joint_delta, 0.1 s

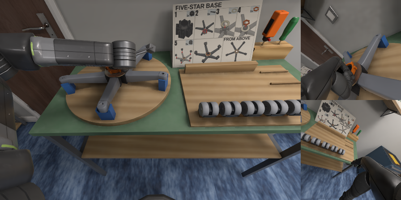R joints 126 88 -61 127 -79 104 -139, 328 -362 254, 0 0 -100, 100 0 0, 96, tips 15 -12 123, 21 106 124, 4 106 125, -13 107 122, -28 104 102. L joints 128 51 -121 113 49 -94 110, 560 351 97, 21 25 -94, -61 -72 -33, 0, tips 21 -44 80, 18 -46 124, 6 -43 74, -10 -40 67, -22 -38 60. Torso joints 173. Base. Head 22 39. Camera 161 30 431, 60 29 -74, 36 -93 -7

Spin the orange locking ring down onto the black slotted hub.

R500499500500499500500500 L514554495545488490487500t500500500i499498500m500500500r500500500l500500500 B500500500
